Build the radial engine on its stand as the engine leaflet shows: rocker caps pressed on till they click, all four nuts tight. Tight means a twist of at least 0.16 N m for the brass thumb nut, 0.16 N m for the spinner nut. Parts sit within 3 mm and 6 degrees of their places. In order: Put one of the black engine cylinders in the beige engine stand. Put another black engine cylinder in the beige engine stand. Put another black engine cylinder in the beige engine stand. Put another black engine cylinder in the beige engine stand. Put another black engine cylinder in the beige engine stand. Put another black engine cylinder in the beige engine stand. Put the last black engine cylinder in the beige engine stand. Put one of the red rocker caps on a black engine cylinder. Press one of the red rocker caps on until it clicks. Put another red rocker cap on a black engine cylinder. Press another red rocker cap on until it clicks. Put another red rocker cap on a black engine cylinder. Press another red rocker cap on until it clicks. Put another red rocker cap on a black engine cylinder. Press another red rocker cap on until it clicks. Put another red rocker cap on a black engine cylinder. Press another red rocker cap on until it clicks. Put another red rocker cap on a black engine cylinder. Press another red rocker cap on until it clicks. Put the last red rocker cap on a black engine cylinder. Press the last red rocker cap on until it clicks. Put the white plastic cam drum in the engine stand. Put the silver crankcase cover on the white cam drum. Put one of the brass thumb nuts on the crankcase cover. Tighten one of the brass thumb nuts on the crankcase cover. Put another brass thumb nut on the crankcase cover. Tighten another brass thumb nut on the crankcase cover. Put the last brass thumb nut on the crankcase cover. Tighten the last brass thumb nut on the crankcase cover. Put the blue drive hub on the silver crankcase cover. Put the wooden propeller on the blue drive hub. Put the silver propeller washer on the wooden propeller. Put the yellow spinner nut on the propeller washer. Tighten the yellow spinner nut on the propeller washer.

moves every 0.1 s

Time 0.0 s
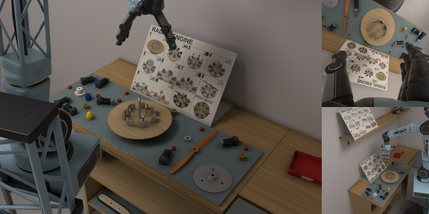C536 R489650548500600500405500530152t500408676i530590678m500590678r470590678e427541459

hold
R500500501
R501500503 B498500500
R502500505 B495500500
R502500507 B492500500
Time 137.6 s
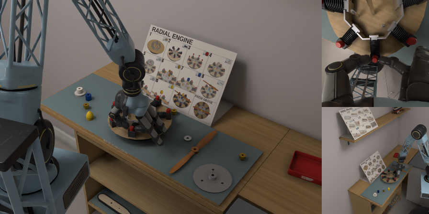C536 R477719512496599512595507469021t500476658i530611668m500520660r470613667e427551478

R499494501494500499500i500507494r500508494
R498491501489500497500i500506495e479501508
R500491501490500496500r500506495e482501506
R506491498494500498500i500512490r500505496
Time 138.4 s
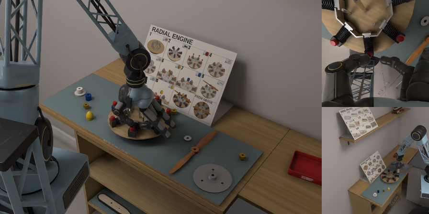C536 R481715510500600500595500468023t500475658i530623659m500522660r470624657e421551481

R503507499r500501499
R501509500i500503497
R500508500i500503497
R501508500
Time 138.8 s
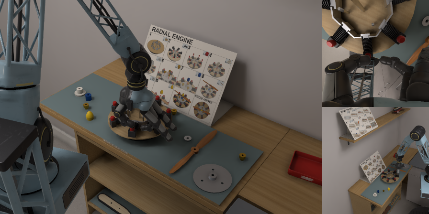C536 R481717510499600500595501468022t500477656i530621660m500522660r470625657e423552483

R501509500
R501508500t500499503
R501505499t500499505i500503497
R502499499
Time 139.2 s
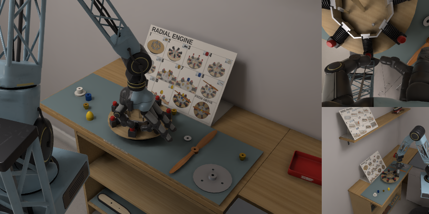C536 R481717510499600500595501468022t500477655i530620661m500522660r470625657e424552483

R500494500t500498506
R496490501i500503497
R491487503t500499501
R487487505t500501498i500503497
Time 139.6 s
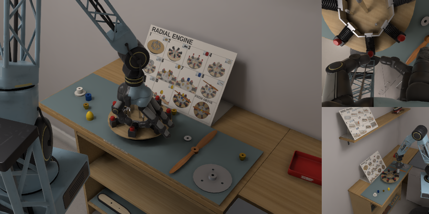C536 R479713511500600500595500468024t500475660i530619662m500522660r470625657e420550479

R488491504i500503497
Ri500503497
Ri500503497
hold
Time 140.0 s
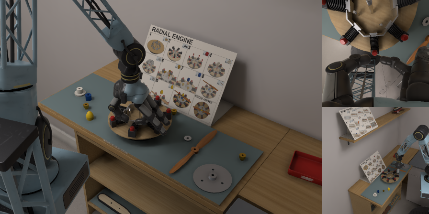C536 R477711511500600500595500468023t500476658i530616664m500522660r470625657e418549476

Ri500505496
Rt500497503i500504497m500503503
Rt500483514i500505496m500517513
Rt500462520i500505495m500542520
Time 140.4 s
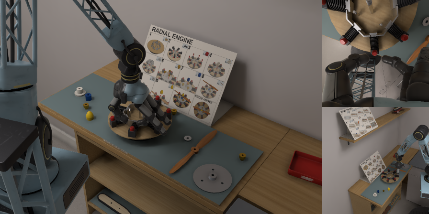C536 R477711511500600500595500468041t500468667i530620661m500532669r470625657e418549476

Rt500446516i500505495m500555515
Rt500448505i500505496m500549504
Rt500468499i500503497
Rt500483496i500505496m500513497
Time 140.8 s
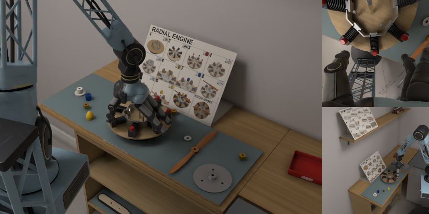C536 R477711511500600500595500468151t500413678i530622659m500588679r470625657e418549476

Rt500492498
hold
R499493501t500501499m500496500
R499482501t500507500m500492500
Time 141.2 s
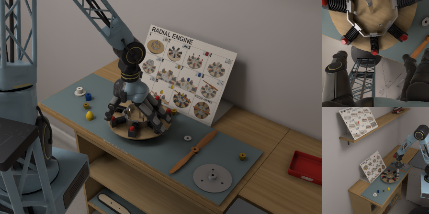C536 R477709512500600500595500468152t500410677i530625657m500587678r470625657e418549475

R495473506500500499500t500510499m500490500
R489468515t500510499m500490500
R481474526499499499500t500509499m500490500
R476485533t500508500m500490500
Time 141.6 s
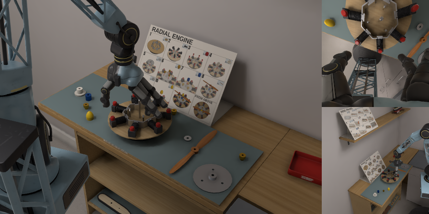C536 R471698519501600500595499469129t500422676i530625657m500574678r470625657e413545464

R473497537499499499500t500507500m500490500
R471503538499499498500t500506500m500489500
R471506538500499498500t500507500m500489500
R471507538500499498500t500507500m500489500
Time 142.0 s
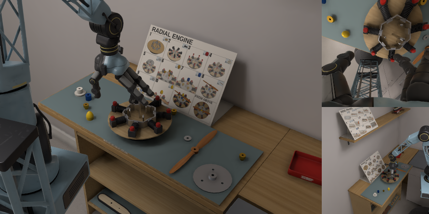C536 R459699535504600498595495470108t500430676i530625657m500561678r470625657e406547471

R472507537500499499500t500508500m500489500
R472506537500498500500t500508500m500489500
R472506537t500509500m500488500e481512523
R473507537501499500500t500509500m500488500
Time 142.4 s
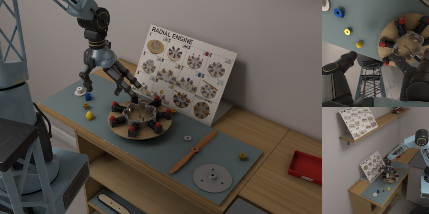C536 R447702551505600498596494472086t500438676i530625657m500547678r470625657e398552482

R472507537501499500500t500509500m500488500
R472506537t500509500m500489500
R473506537501499501500t500509500m500489500
R472507538t500509500m500494500
